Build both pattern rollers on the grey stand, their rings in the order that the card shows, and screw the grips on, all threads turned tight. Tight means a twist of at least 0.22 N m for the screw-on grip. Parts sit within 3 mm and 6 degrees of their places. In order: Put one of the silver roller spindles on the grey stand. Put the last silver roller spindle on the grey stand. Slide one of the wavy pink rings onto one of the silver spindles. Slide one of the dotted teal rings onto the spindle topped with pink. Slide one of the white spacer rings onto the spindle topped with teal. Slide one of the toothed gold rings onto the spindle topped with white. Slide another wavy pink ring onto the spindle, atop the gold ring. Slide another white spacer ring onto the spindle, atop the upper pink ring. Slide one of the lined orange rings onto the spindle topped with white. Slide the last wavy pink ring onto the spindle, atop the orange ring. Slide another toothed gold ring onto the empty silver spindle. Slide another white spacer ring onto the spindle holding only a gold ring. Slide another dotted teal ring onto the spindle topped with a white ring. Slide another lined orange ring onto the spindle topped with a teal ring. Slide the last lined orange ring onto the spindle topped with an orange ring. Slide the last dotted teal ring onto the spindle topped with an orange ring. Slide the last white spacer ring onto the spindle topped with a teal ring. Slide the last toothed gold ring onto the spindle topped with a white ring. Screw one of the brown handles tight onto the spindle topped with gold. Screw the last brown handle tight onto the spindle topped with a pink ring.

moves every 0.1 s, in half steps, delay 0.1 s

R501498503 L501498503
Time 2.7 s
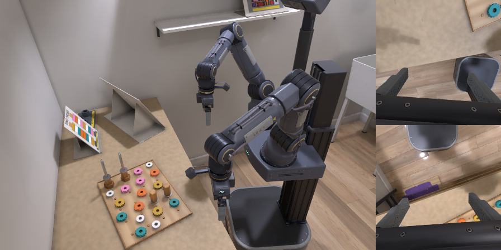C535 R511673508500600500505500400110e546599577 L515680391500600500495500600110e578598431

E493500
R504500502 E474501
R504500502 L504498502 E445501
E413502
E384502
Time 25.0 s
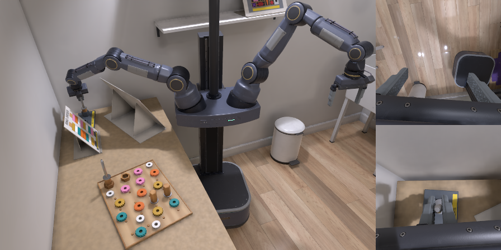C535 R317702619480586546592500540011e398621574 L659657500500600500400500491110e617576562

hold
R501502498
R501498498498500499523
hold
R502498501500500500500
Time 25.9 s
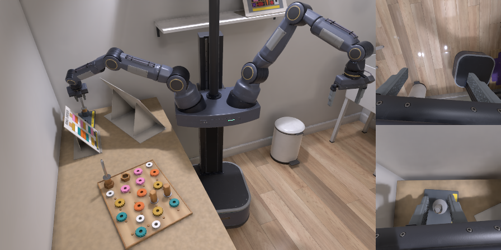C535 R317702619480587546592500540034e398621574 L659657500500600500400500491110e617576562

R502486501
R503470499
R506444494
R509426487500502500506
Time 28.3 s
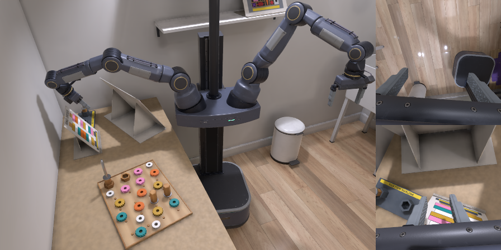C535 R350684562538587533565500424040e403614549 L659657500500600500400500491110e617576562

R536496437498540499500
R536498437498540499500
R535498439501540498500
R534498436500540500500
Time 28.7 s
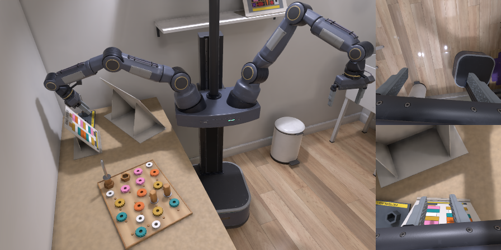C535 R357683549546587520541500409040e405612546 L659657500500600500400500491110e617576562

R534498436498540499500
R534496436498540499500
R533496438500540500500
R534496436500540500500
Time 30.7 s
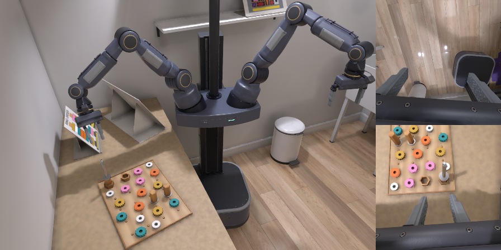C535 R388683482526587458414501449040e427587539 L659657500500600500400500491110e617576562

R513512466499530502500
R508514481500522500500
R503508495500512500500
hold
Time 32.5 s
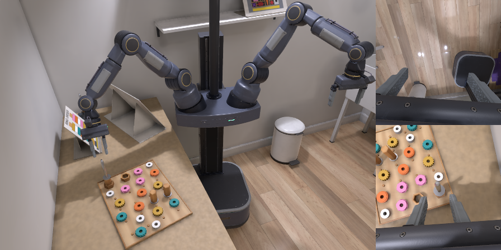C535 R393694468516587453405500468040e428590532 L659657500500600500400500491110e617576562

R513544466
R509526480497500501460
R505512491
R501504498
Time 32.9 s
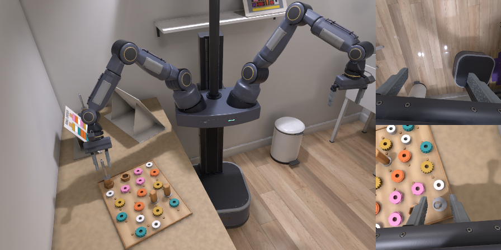C535 R396703459516587453405500468040e426597525 L659657500500600500400500491110e617576562

R500500500500500500500
hold
hold
hold
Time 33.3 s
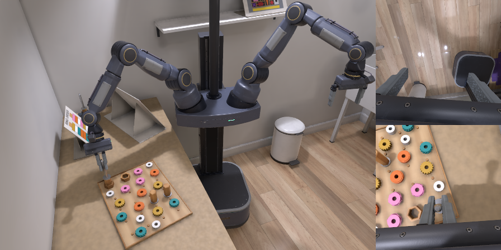C535 R396704459516587453405500468011e426597525 L659657500500600500400500491110e617576562

hold
R499486502
R499470502
R499446506
R496432516500502500500
R484428539500510500500
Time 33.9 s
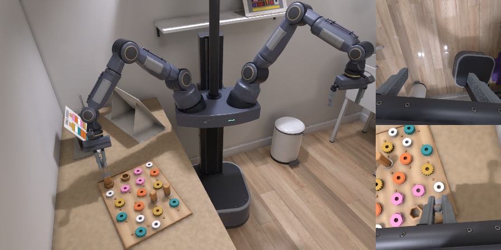C535 R396699459516587453405500468011e428594526 L659657500500600500400500491110e617576562

R472438560500516500500
R466450572500522500500
R468464573500522500500
R469474570500520500500
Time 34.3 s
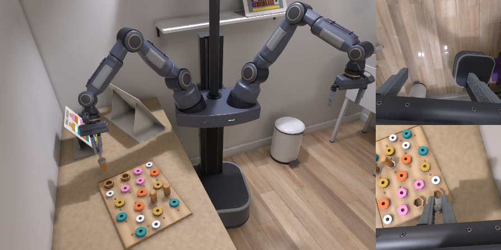C535 R391686470511587451402500478011e432585536 L659657500500600500400500491110e617576562

R470478565500520500500
R464478576500522500500
R457478593500526500500
R454480603500528500500
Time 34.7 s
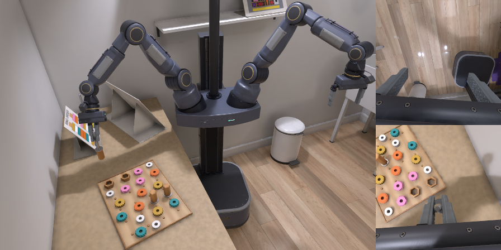C535 R384681484503587450400500493011e435581544 L659657500500600500400500491110e617576562

R454484603500528500500
R454490603500528500500
R454494603500528500500
R452496603500528500500
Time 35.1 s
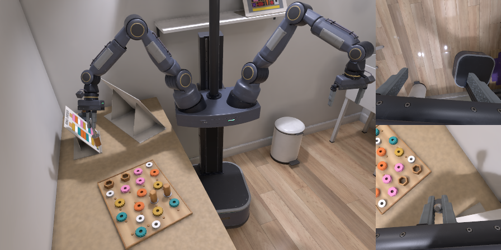C535 R374678505493586450401500514011e436577551 L659657500500600500400500491110e617576562

R453498602500528500500
R453498604502528501500
R452498606502528501500
R455498601500528500500
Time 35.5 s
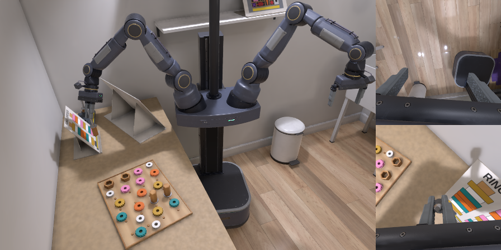C535 R364678527483587453406500534011e435578553 L659657500500600500400500491110e617576562

R454502603500528500500
R453504604500528500500
R452506606500528500500
R453508604500528500500
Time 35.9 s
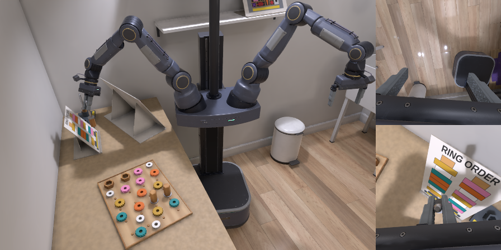C535 R354678548474587457415500552011e430581554 L659657500500600500400500491110e617576562

R457510602502528501500
R462512593502526501500
R467512580500522500500
R469514574500522500500
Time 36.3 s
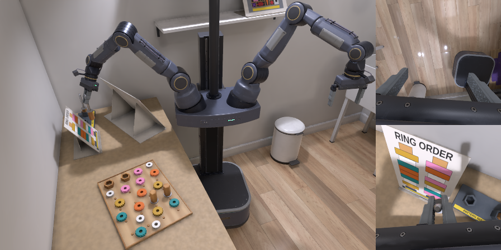C535 R345680569466587463426500568011e421588556 L659657500500600500400500491110e617576562

R469516572500520500500
R468520576502522501500
R469526574501524503500
R476526558499520502500
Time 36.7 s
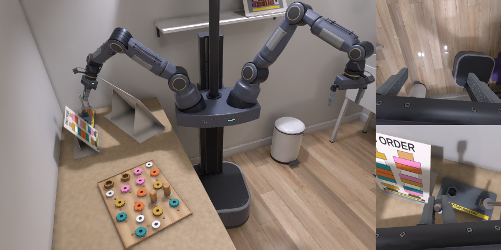C535 R338684584462587469437500578011e414595559 L659657500500600500400500491110e617576562

R488522532500514500500
R496510512
R501502503
hold
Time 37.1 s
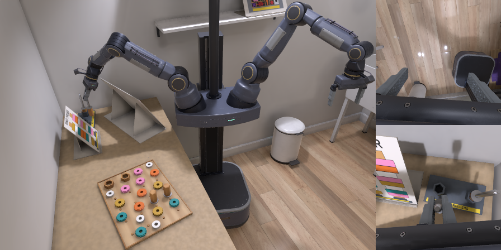C535 R335689592458587473447500584011e409600562 L659657500500600500400500491110e617576562

hold
R494500494
R482502488
R468504479
R462508473
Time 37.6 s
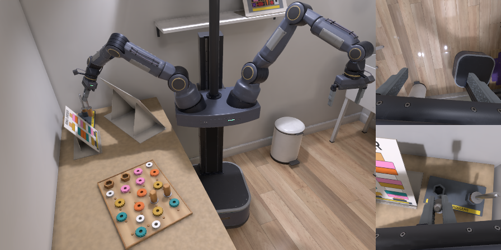C535 R333689591458587473446500584011e409601561 L659657500500600500400500491110e617576562

R460510472
R465512477
R478518486
R492524494
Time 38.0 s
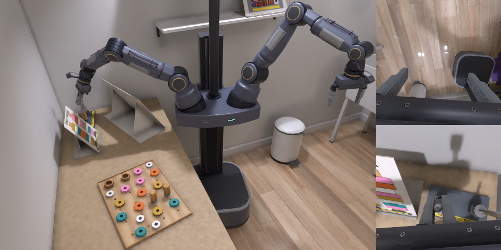C535 R325692586458587474446500584011e406606560 L659657500500600500400500491110e617576562

R500532500
R503540504
R502536501
R502526501
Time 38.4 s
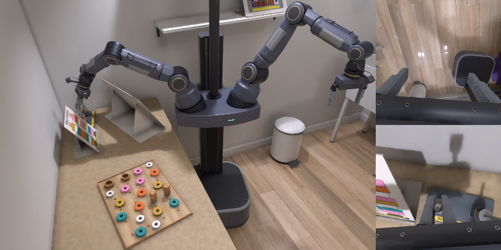C535 R323699585458587473446500584011e403610560 L659657500500600500400500491110e617576562

R502512501
hold
hold
hold
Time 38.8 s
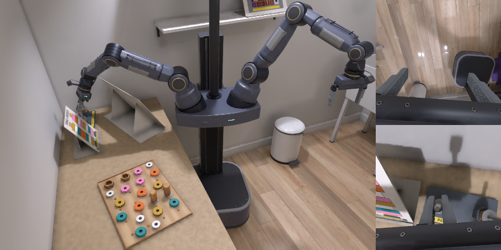C535 R323702585458587473446500584011e402612561 L659657500500600500400500491110e617576562

hold
R502500501500500500522
hold
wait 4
R501494503
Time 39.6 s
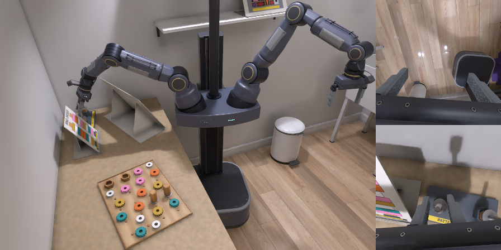C535 R324703585458587473446500584034e402612561 L659657500500600500400500491110e617576562

R501484503
R501470503
R503444499
R505422496500498500520
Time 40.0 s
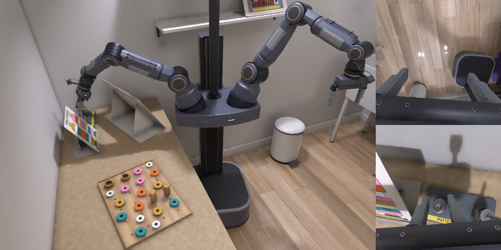C535 R323700585458587473446500584033e403610561 L659657500500600500400500491110e617576562

R515416485
R528426469500492500500
R542452452498480499500
R553476440498468499500
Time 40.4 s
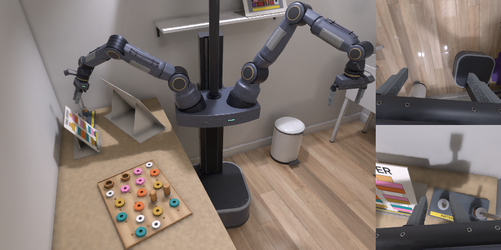C535 R326684582458586472444500583047e410600558 L659657500500600500400500491110e617576562

R562502431500464500500
R568516423500462500500
R574522417501462498500
R573524419501464498500
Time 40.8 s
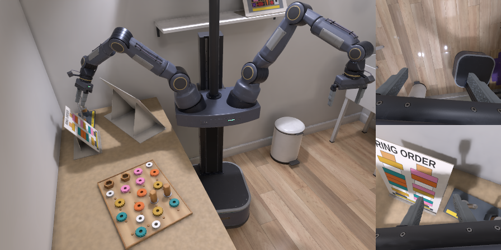C535 R339683567466586463426500567053e417592556 L659657500500600500400500491110e617576562

R573524419498464499500
R573526419498462499500
R575526420500462500500
R575524420500462500500
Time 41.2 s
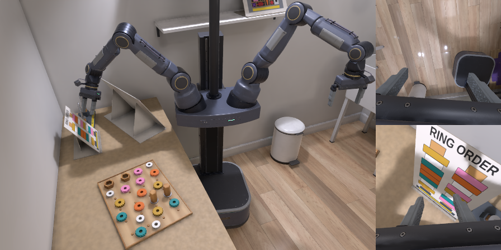C535 R354688550477586455411500545053e422587553 L659657500500600500400500491110e617576562

R576524418500462500500
R575526420501462498500
R574526421501464498500
R575524420498464499500
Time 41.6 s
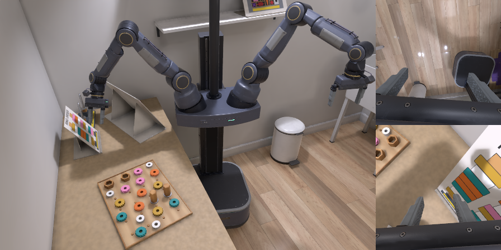C535 R369694533490587451402499519053e426584551 L659657500500600500400500491110e617576562

R573524423498464499500
R575526422500462500500
R575526422500462500500
R573524423500464500500
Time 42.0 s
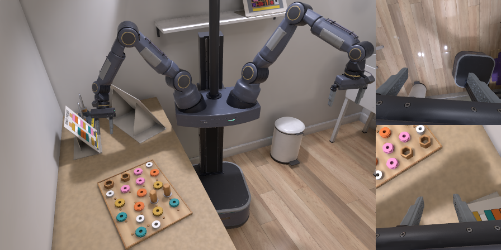C535 R385699516504587450400500492053e427584548 L659657500500600500400500491110e617576562

R573524423500464500500
R573524423498464499500
R575524424498464499500
R575524424500462500500
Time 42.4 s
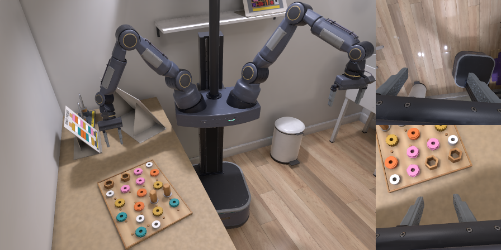C535 R400705499517587453406500466053e427587541 L659657500500600500400500491110e617576562

R572524425500464500500
R571524427500464500500
R571524427500464500500
R571526427500462500500
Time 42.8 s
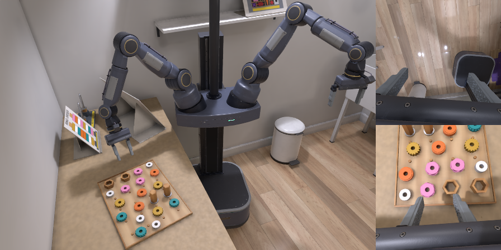C535 R416710483529587459419500442053e427591532 L659657500500600500400500491110e617576562

R566530431498464499500
R558532443498468499500
R539528462500476500500
R521520482500484500500
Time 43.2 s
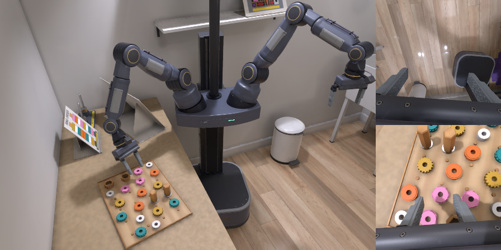C535 R430717468539587468437500423053e429599519 L659657500500600500400500491110e617576562

R508512493
hold
hold
hold
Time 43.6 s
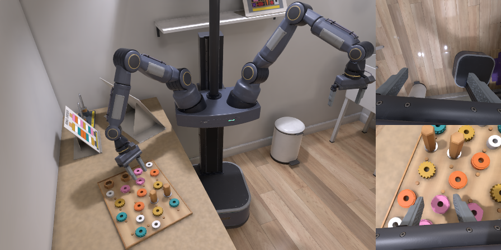C535 R433720465541587471442500418053e429602516 L659657500500600500400500491110e617576562

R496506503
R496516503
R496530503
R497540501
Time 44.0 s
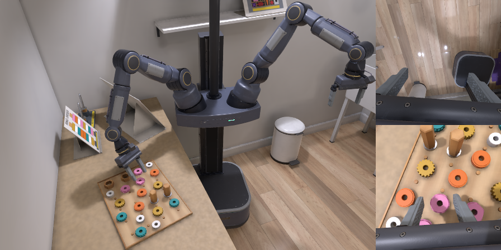C535 R432723465541587471442500418053e429603516 L659657500500600500400500491110e617576562

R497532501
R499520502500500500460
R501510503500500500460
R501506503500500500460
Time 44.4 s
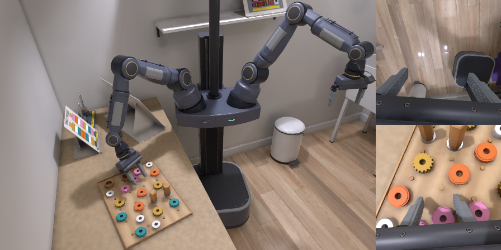C535 R432729465541587471442500418053e426608513 L659657500500600500400500491110e617576562

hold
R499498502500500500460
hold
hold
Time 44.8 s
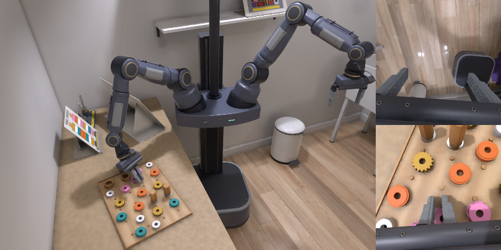C535 R432729465541587471442501418005e426609513 L659657500500600500400500491110e617576562

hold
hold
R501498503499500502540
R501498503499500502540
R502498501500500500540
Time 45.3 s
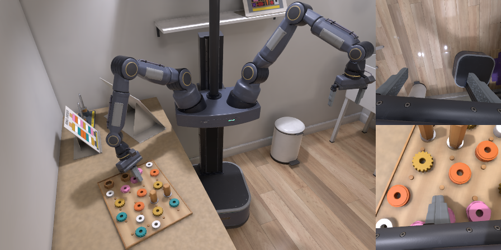C535 R432729465540587471442500418000e426609513 L659657500500600500400500491110e617576562

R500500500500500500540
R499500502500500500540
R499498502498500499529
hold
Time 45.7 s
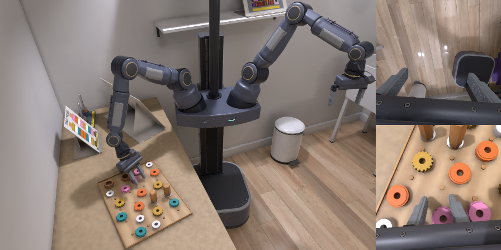C535 R432729465541587471442500418046e426609513 L659657500500600500400500491110e617576562

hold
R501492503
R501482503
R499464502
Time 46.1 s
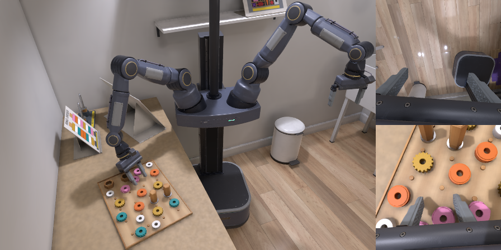C535 R432728465541586471442500418053e426608513 L659657500500600500400500491110e617576562

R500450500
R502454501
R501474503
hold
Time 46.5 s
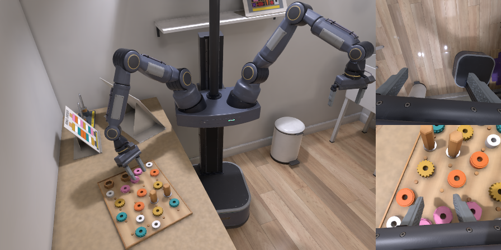C535 R432720465541586471442500418053e429602516 L659657500500600500400500491110e617576562

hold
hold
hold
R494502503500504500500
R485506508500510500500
